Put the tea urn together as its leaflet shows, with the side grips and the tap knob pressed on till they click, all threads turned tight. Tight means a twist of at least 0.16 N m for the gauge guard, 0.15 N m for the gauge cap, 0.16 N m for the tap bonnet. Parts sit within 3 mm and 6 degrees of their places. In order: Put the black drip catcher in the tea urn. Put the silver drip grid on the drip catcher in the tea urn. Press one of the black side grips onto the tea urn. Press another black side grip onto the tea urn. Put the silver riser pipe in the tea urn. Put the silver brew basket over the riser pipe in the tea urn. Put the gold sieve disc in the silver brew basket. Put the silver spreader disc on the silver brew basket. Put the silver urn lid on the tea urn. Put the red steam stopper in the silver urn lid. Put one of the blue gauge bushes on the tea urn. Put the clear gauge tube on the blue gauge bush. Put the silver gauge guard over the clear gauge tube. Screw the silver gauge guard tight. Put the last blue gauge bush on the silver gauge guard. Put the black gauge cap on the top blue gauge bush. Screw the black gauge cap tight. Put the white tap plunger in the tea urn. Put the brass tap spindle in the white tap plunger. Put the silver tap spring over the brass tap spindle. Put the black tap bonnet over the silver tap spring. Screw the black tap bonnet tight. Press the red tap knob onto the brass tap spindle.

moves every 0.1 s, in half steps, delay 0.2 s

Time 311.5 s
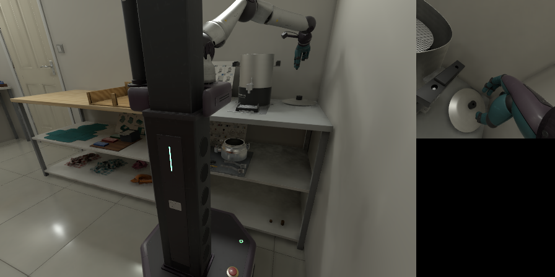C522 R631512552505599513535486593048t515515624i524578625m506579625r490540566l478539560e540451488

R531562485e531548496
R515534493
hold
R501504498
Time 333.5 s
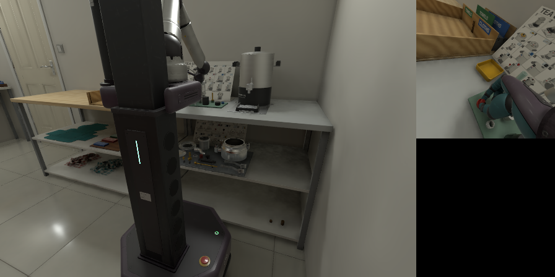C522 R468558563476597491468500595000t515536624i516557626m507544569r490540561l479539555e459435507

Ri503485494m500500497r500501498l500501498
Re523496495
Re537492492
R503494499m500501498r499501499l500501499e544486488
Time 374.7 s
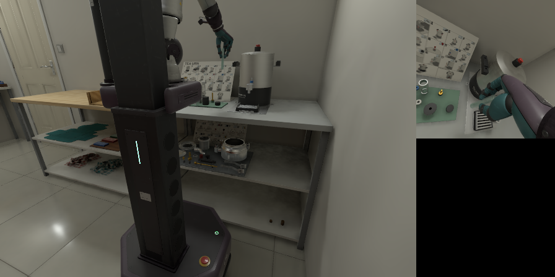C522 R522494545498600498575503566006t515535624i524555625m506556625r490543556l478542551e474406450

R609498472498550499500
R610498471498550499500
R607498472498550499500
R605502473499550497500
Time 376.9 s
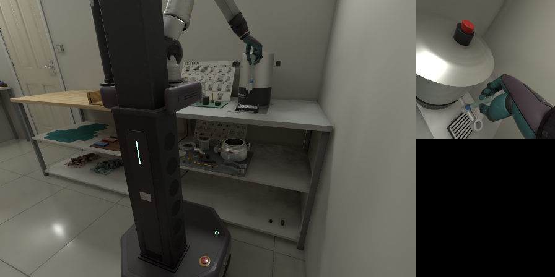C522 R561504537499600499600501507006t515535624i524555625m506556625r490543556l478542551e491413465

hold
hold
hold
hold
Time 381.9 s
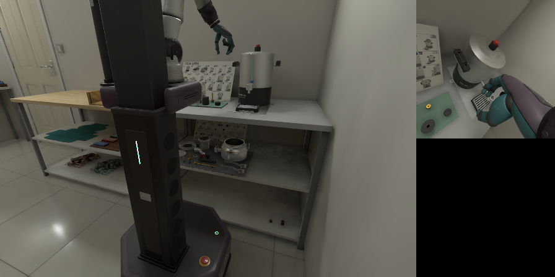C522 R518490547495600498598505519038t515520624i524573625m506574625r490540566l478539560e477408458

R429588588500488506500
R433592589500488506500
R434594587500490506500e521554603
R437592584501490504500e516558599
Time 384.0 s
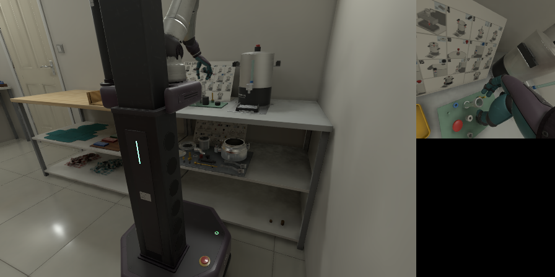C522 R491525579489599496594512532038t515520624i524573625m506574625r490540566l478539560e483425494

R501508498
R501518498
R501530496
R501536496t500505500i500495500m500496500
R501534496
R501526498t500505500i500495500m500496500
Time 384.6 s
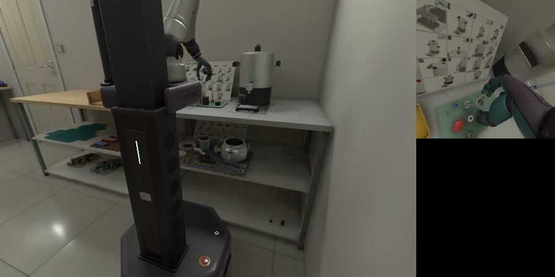C522 R491527579489599496594512532038t515520624i524573625m506574625r490540566l478539560e483426495

R501516498t500504500i500495500m500496500
Rt500504500i500495500m500496500
Rt500504500i500495500m500496500
Rt500504500m500496500
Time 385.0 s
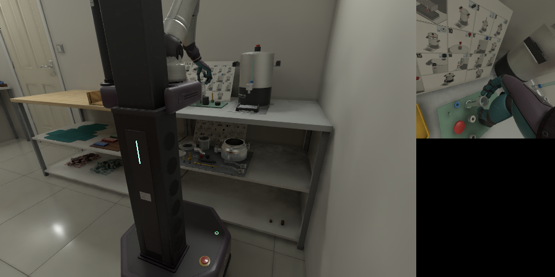C522 R491532579489599496594512532026t515526624i524567625m506568625r490540566l478539560e483428497

Rt500499500i499500500m500496500
Rm500496501
Rt501504499i499497499m500499500
Rt501511498i500494499m500499499r500501499l501500498
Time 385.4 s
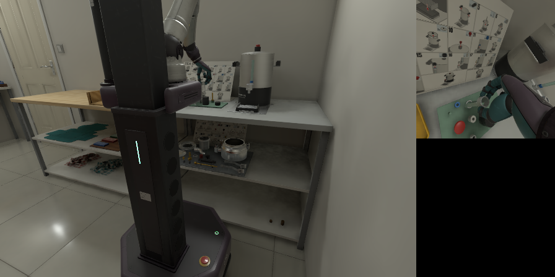C522 R491533579489599496594512532021t515528625i524564626m506564625r490540566l478539560e483428497

Rt501511498r500500497
Rt501511497i499494498m500497498l501500497
Ri499493498m500496498r500500497
Rt501510497r500500497l501500497
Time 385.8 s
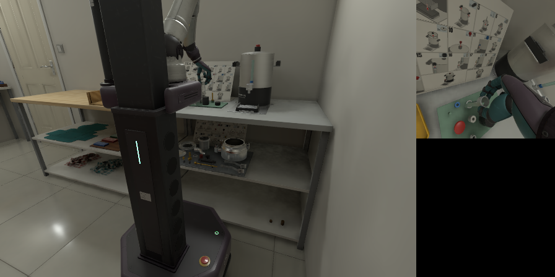C522 R491533579489599496594512532020t515529624i524564626m506564625r490540564l479539558e483428497

R501490498t501511497m500496498r500500497
R501474498i498493498r500500497l500500498
R501454498m500495498r500501497l500500498
R501438496l500500498
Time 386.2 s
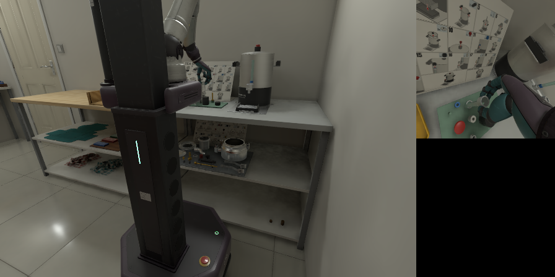C522 R491533579489599496594512532019t515529624i525563626m506563625r490540561l479539555e483428497

R510426491t501512497i499492498r500501498l500501498e507476467
R525416483t501513497
R547412470500502500500t501514496i499491497m499494498r499501499l500501499
R571410455500504500500l500501499
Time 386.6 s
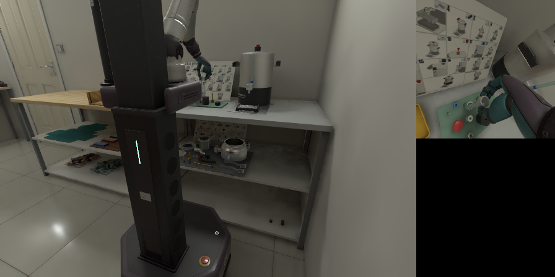C522 R491524579489599496594512532019t515529624i524563626m507563625r491541558l479540552e483425493

R587410444499506502500i498491497r500501499
R598410437499508502500t502514496r500502499l500501499
R603412436500508500500
R603412434500508500500
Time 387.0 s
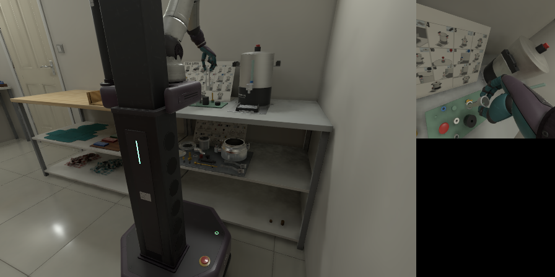C522 R501510573489599497595512530018t515530624i524563625m506563625r490542557l478541551e485418483

R603412434500508500500
R604412433500508500500e506480441
R604412433498506499500e508484446
R604412433498506499500
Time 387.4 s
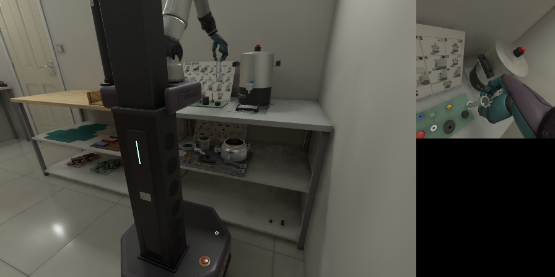C522 R517496563488599497596512526018t515530624i524563625m506563625r490543556l478542551e485413471

R603412434500506500500
R603414434500508500500
R603412434500508500500
R603412434500508500500
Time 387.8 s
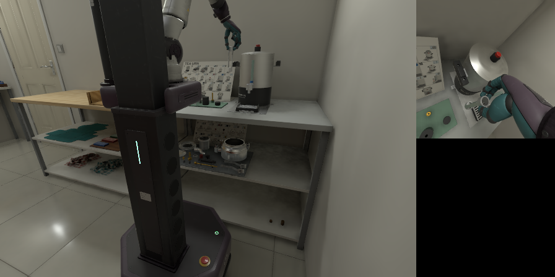C522 R535481553488599497597513522018t515530624i524563625m506563625r490543556l478542551e486411463

R601416436500508500500
R596424436500508500500
R577450449
R550486467
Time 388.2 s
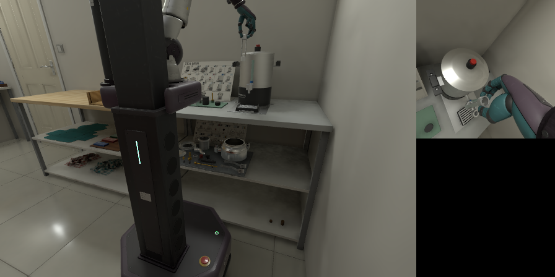C522 R552467543488599498598513518018t515530624i524563625m506563625r490543556l478542551e488410459

R523510483
hold
R501508496
hold
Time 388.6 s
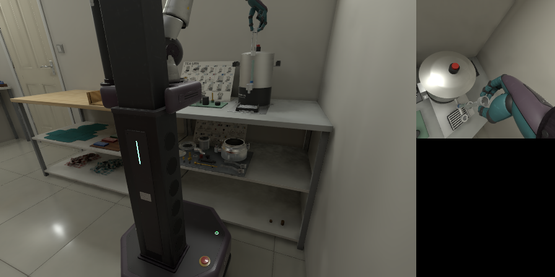C522 R562463537487599498598513516018t515530624i524563625m506563625r490543556l478542551e490411458

hold
R499498497
hold
hold
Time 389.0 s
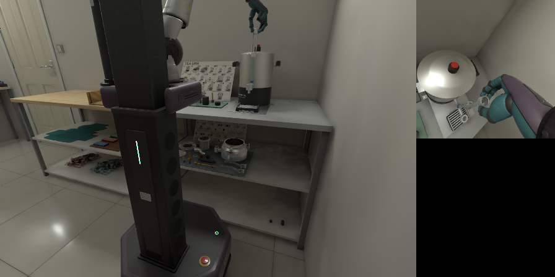C522 R562464536487599498598513516018t515530624i524563625m506563625r490543556l478542551e490411458

hold
hold
R496498499
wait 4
R499506497503500499500
R496512499505500498500
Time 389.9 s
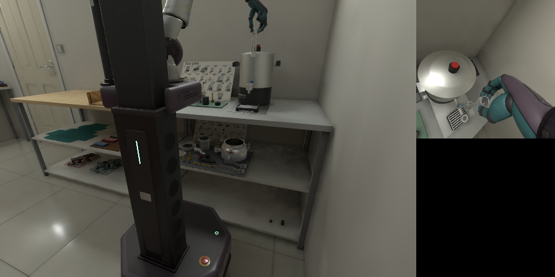C522 R562464536488599498598513516018t515530624i524563625m506563625r490543556l478542551e490411458

R497516497507500498500
R497518497505500498500
R497518497
R498516499503500499500
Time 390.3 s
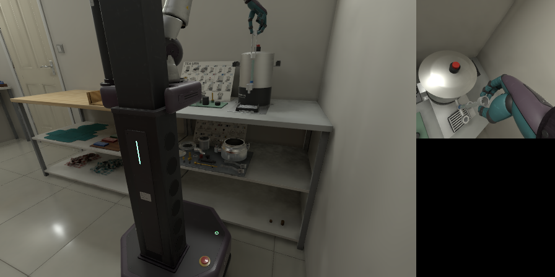C522 R561466537488599500598511516018t515530624i524563625m506563625r490543556l478542551e489410457

hold
hold
hold
hold
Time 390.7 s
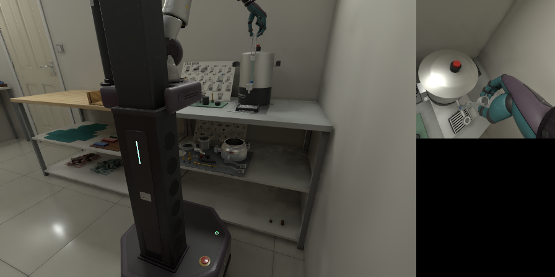C522 R561468537489599502598511516018t515530624i524563625m506563625r490543556l478542551e488410456

hold
R499512497
R499528497
R499548497e509504499
R499560497e511504500
R499568497
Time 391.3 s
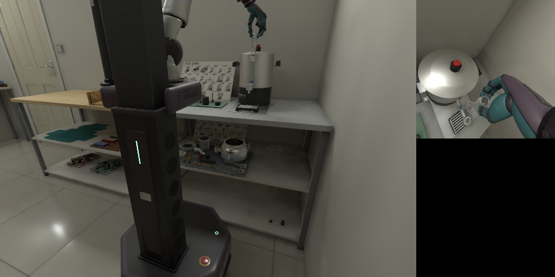C522 R561470537489599502598511516018t515530624i524563625m506563625r490543556l478542551e488410456

R499568497
R499560497
R499548497
R499530497
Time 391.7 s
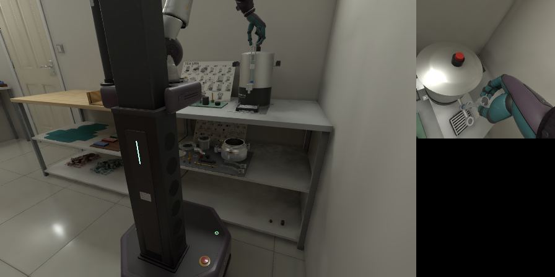C522 R561481537489599502598511516018t515530624i524563625m506563625r490543556l478542551e490411457

Ri498490497m501495498
hold
hold
hold
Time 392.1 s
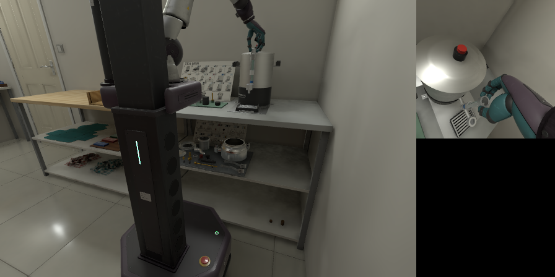C522 R561487536489599502598511516018t515530624i524563625m506563625r490543556l478542551e491411458

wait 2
R499512497501500498500
R499528497
R499538497
R501542496501502498500
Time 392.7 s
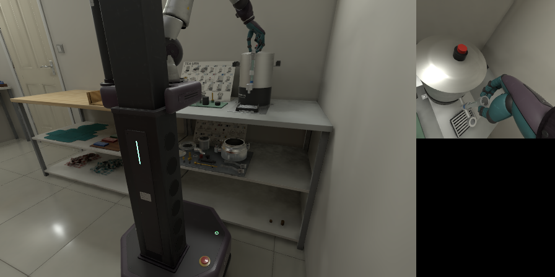C522 R561488537489599502598510516018t515530624i524563626m507563625r490543556l478542551e491411458

R501534496
R499526497
R499514497
hold
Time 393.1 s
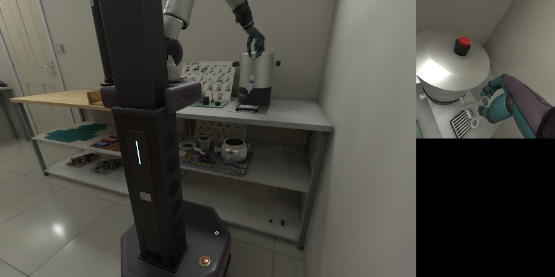C522 R561494536490599502598509516018t515530624i524563626m507563625r490543556l478542551e492412459

hold
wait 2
R499494497
R499484497
R499470497
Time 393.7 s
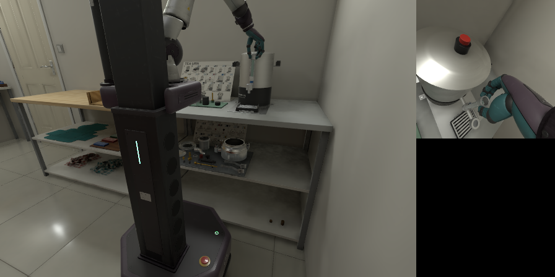C522 R561495537491600502598509515018t515529624i523563626m507563625r490543556l478542551e492412459

R499460497
R499458497
R499464497
R499474497
